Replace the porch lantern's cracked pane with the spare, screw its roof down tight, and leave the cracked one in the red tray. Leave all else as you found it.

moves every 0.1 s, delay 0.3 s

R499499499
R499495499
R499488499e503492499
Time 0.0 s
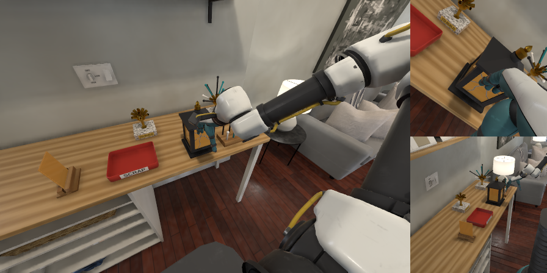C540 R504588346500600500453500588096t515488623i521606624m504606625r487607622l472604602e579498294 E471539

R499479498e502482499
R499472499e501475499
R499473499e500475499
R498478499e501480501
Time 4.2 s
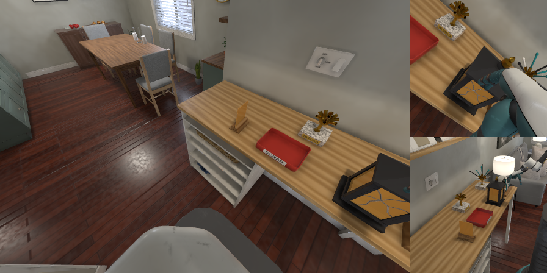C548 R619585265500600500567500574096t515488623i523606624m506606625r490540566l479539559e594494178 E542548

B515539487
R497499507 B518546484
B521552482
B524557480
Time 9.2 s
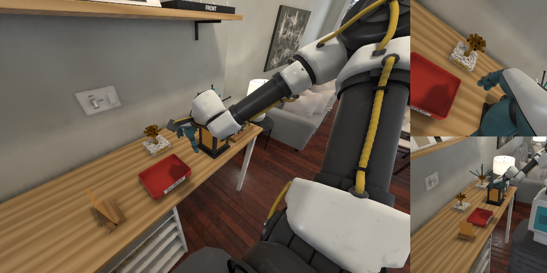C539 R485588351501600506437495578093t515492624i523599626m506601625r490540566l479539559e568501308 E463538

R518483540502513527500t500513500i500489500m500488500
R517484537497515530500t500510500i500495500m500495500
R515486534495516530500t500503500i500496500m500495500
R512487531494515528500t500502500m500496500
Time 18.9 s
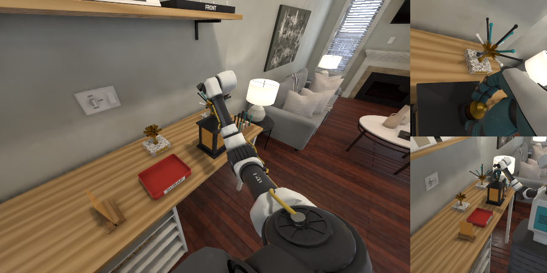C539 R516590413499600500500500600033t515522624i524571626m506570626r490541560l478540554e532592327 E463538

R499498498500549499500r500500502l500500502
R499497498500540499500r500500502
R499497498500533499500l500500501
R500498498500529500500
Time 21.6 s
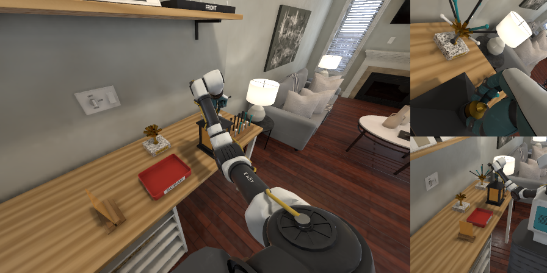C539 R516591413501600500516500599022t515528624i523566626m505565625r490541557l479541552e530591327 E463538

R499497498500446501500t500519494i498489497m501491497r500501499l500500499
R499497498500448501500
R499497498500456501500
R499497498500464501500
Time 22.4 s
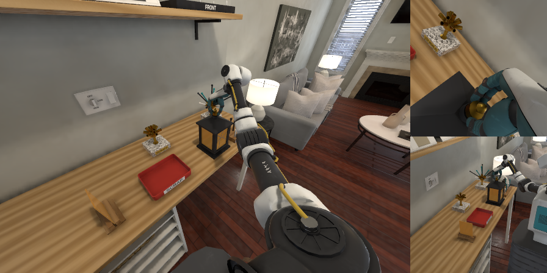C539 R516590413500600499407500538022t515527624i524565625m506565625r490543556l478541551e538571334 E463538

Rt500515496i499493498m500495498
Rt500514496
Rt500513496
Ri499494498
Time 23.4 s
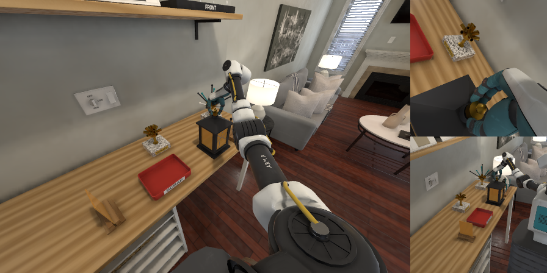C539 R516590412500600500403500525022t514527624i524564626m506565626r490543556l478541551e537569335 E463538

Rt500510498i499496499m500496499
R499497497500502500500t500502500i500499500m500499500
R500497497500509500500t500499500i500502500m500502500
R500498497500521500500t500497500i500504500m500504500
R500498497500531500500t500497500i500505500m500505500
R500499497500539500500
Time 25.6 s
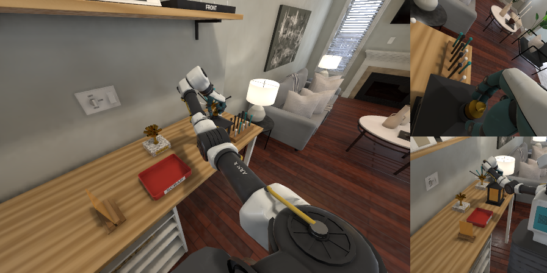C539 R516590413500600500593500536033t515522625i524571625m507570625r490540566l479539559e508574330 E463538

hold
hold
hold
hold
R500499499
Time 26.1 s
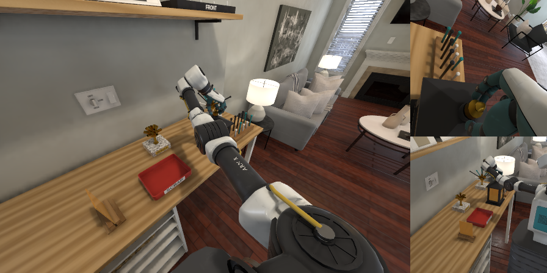C539 R516590412500600500597500526033t515522625i524571625m507570625r490540566l479539559e506567330 E463538

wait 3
Rt500506500i500495500m500496500
hold
Rt500506500i500495500m500496500
Rt500503499i499499500m500499500
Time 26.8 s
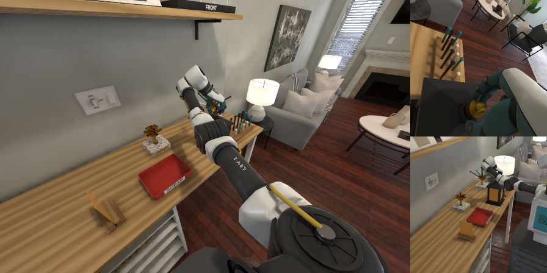C539 R516590413500600500597500526033t515522625i524571625m507570625r490540566l479539559e506567331 E463538

Rt501510497i499496498m500497498r500500498l500500499
Rt502517494i498492497m499493497r500500497l500500497
R500498498500496500500t502519494i499490497m499492497r500500497
R501498498500485500500m500491498r500500497l501501497
R501497497500474500500m500491497r500500497
R501497497500467500500m500492497r500500497l501501498
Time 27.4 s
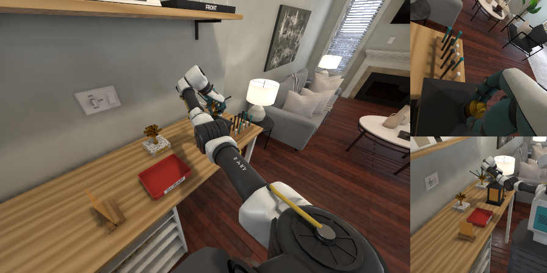C539 R516590413500600500597500526023t515529624i524567625m506567624r490540564l479539557e507568330 E463538

R500498498500460500500r500500497l500500498
R500498498500452500500
R500498498501447500500t500518495r500501497l500500498
R500497499501446500500
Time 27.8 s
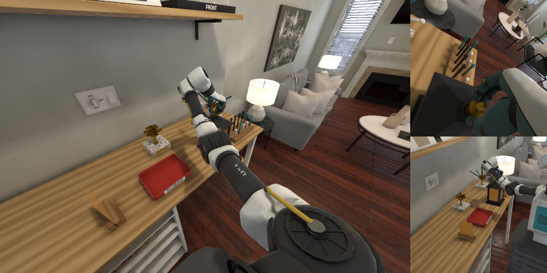C539 R516590412500600500584500554022t516529624i524566625m506566625r490540561l479540555e511579329 E463538

R500497499500446500500
R499498499500445500500t499518495r500501499l500501499
R499498498500446501500
R499497498500445501500
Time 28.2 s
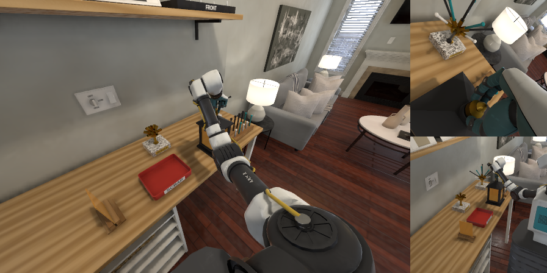C539 R516590413500600500522500598022t516529624i524566625m506565624r490541557l479540552e529591328 E463538

R499498499500446501500t500518494r499501499l500501499
R499498499500447501500
R499497498500453501500
R499497498500461501500
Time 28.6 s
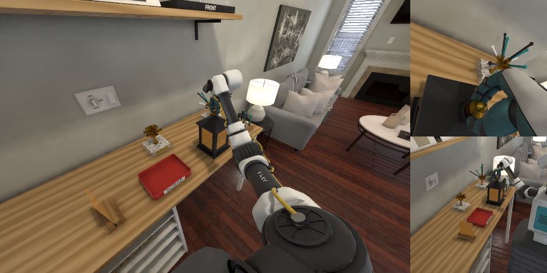C539 R516590413501600500449501586022t515529624i524566625m506566624r490541557l478541551e542586330 E463538

R498498499500467500500
R498497498500475500500
R498497497501486500500
hold
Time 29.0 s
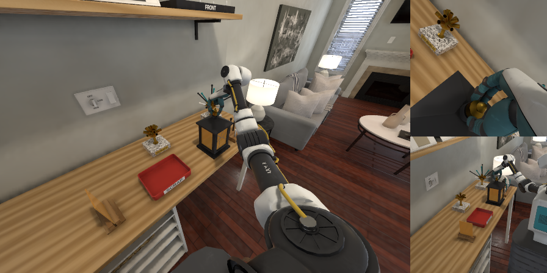C539 R516590413500600500411500546022t515529624i524566625m506566624r490542556l478542551e541576333 E463538

hold
R499498497500503500500t499514496i499494499m500495499r500501500
R499498497500507500500t500505499i500498500m500498500
R499498498500518500500t500499500i500501500m500501500r500499500
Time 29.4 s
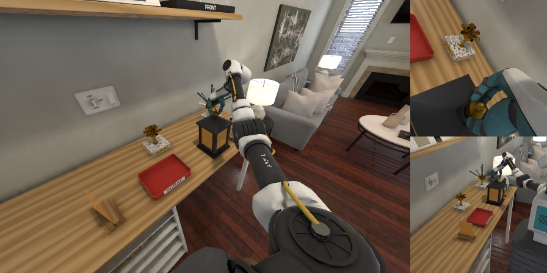C539 R516590413500600500403500524022t515528624i524565625m506565624r490542556l478542551e537568335 E463538

R499498498500529500500t501497500i500503500m500503500r500499500
R499498498500537500500t501497500i500504500m500504500
R500498497500544500500m500503500
R500498498500550500500t500498500i500501500m500501500r500500501l500500501
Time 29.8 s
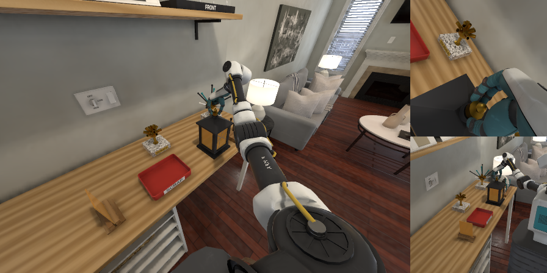C539 R516590413500600500408500539025t514526624i524566625m506566625r490542556l478542551e541576333 E463538

R499499498500553500500t500499500i500501500r500499502l500498504
R499499498500553500500i499501500m500501500r500499506l501497504
R499499498500554500500l501499503
R499498499500553499500l501498503
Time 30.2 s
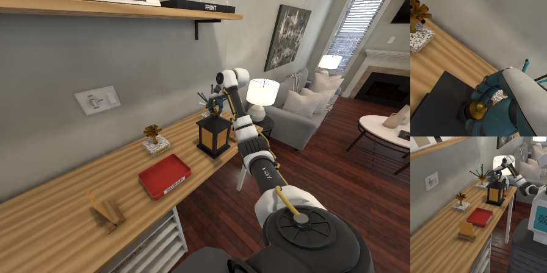C539 R516590413500600500441500581031t515524624i524569625m506570625r490542556l478542551e543586329 E463538

R499498498500554499500r500500502l501498503
R499498498499554499500r500500502l501499503
R500498498499554499500r500500502
R500497498499552499500r500500502
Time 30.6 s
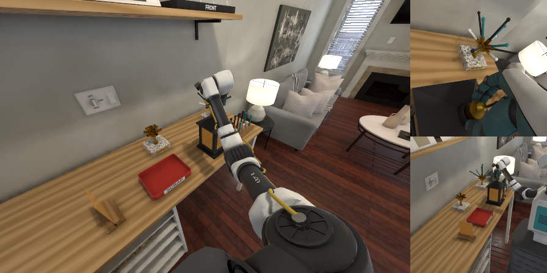C539 R516590413499600500511500599032t515523624i524570625m506570625r490541562l478540555e529591328 E463538

R500498497500544499500r500500502l500500501
R500498497500536499500
R500498498500531499500l500501501
R500497498500523500500
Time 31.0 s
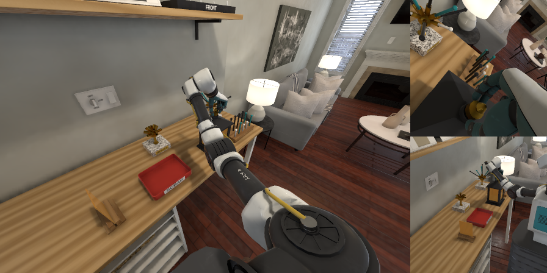C539 R516590413499600500575501566032t515523624i523570625m506571625r490540564l479538558e513583329 E463538

R499498498500511500500
R500498497500503500500
hold
hold
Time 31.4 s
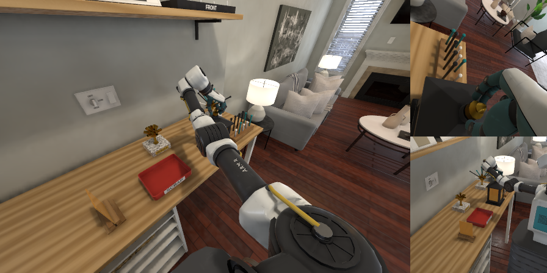C539 R516590413500600500596500528032t515523624i523570625m506571625r490540566l479539559e507568330 E463538

hold
Rt500501500
Rt500505500i500496500m501496500
hold
Rt500505500i500496500m500496500
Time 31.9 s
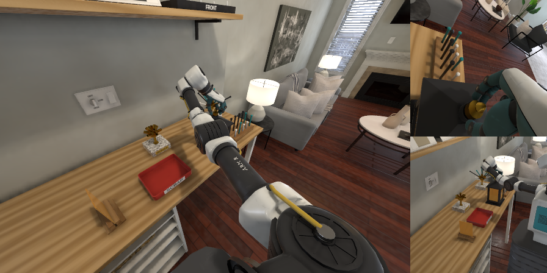C539 R516590413500600500597500526032t515523624i523570625m506571625r490540566l479539559e506567331 E463538

Rt500503499i500499500m500499500
Rt501510497i499496499m500497499r500500498l500500498
Rt502517495i499492498m500493498r500500497
R500498498500493500500t502518494i499491497m499492497l501500497
R500498498500481500500t502519494i499490497m499492497r500500497
R500498498500472500500i499490497r500500497l501501498
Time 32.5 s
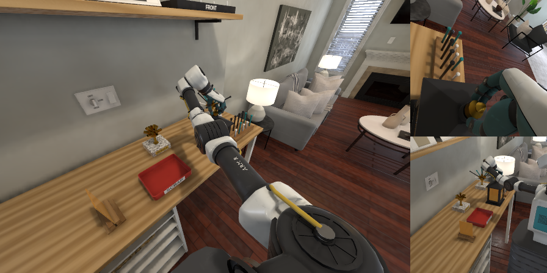C539 R516590413500600500597500526024t515528624i523567625m507566625r490541565l479539558e507567331 E463538

R500498498500466500500t501518495l500500498
R500498499500457500500r500500497l500500498
R500498499500450500500
R500498499501447500500r500501497l500501498
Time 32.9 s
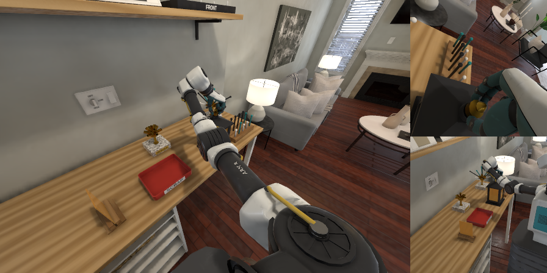C539 R516590412500600500589500546022t516529624i524567625m506565624r490540561l479540556e509576329 E463538

R500498499501446500500
R500498499500446500500
R499498499500446501500t500518494r500501498l500501498
R499498499500445501500
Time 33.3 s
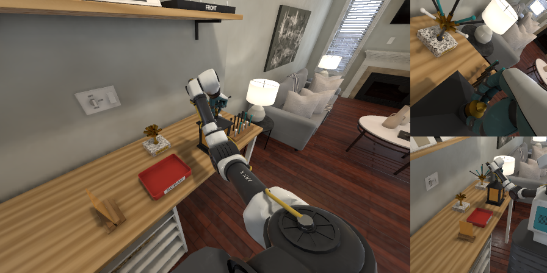C539 R516590413500600500534500594022t516529624i524566625m505565624r490541558l479540553e525591328 E463538

R499498498500445501500
R499498498499446501500r499501499
R498498498500449501500
R498498498500456501500
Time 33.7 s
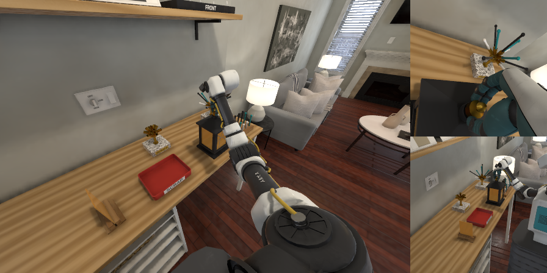C539 R516590413501600500469500595021t515529624i524566625m505565624r490542556l478541551e538590328 E463538

R498498498500464501500
R498498498500468500500
R498498498501478500500
hold
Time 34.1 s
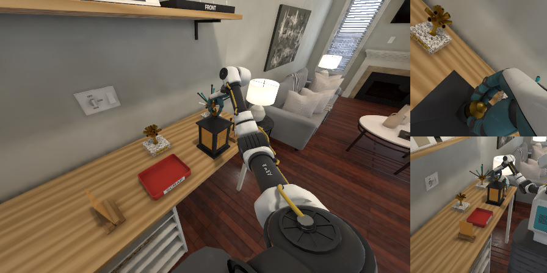C539 R516590413500600500415500553021t514529624i524566625m505566624r490542556l478542551e542579332 E463538

R499498497500498500500
hold
hold
R498498497500502500500t501512497i499495499m501496499
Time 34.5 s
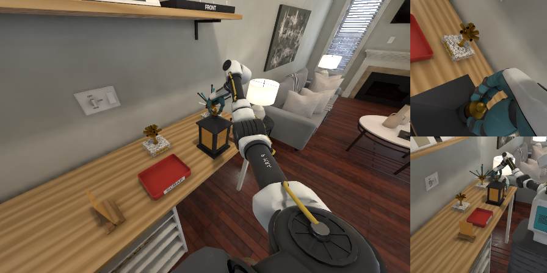C539 R516590413500600500403500525022t514529624i524565625m505565624r490542556l478542551e537568335 E463538

R498498497500506500500t500502500i500499500m500499500
R499498498500518500500t500498500i500502500m500502500
R499498497500530499500t500497500i500504500m499504500
R499498497500538499500
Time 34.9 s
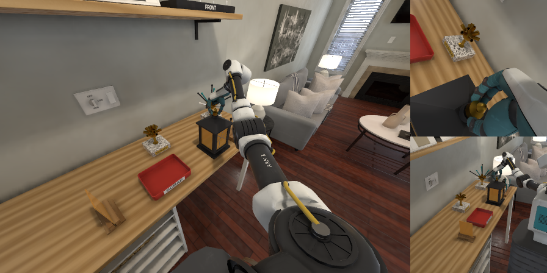C539 R516590413500600500403500525022t514528624i524565625m506565625r490542556l478542551e537569335 E463538

R500498497500544500500i500501500m500502500
R500498498501550500500t501499500r500500501
R500499499501552500500i500501500m501501500r500497503l500499501
R499499499500553500500r500498506l501498505
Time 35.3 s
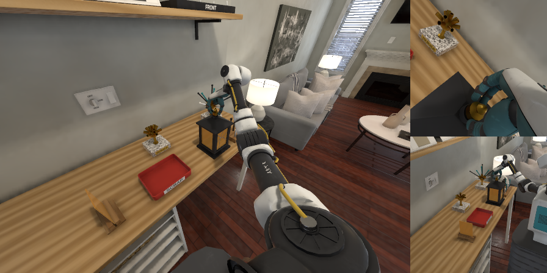C539 R516590412500600499422501562029t514524624i524569625m505569625r490542556l478542551e543583331 E463538

R499499498500553500500r500499504l500499504
R499498498500553500500m500501500r500500503l500499503
R500498498500553500500t500499500r500501504l501498503
R500498498499554499500l501499503
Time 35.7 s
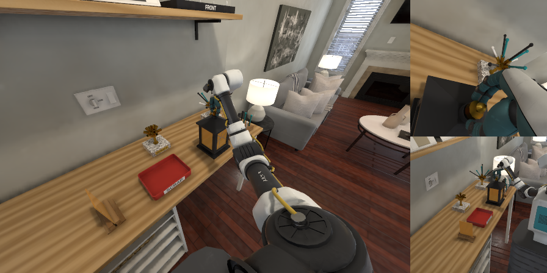C539 R516590413500600500474500597031t515524624i524570625m506570625r490540559l478540553e538590328 E463538

R499498498499554499500r500501503
R499498498499552499500i500501500r500500502l500500501
R499497498500544499500l500500501
R500497497500536499500r500499501l500500501
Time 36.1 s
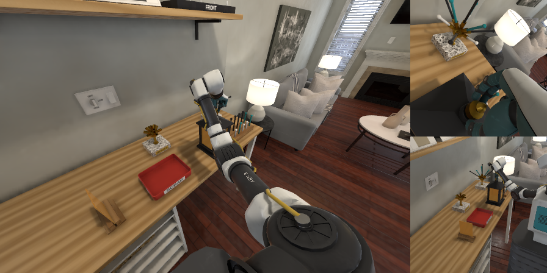C539 R516590413499600500554500584032t514523624i524570625m506571625r490541564l479538558e517586328 E463538

R500498498500531499500
R500498498500523499500
R499498497500511500500
R500498497500503500500
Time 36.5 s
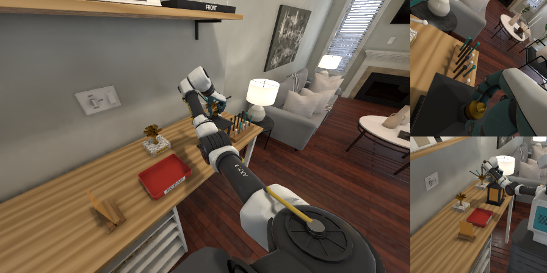C539 R517590413500600500592500540033t514523624i524571625m506571625r490540566l478539559e508572330 E463538

hold
hold
Rt501505500i500496500m500496500
hold
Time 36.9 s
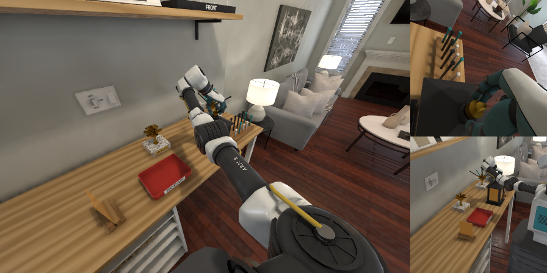C539 R516590413500600500597500526033t514523624i524571625m506571625r490540566l478539559e506567331 E463538

hold
Rt500500501i500496500m500497500
Rt500504499i499499500m500499500
Rt501512497i499496499m500496499r500500498l501501498
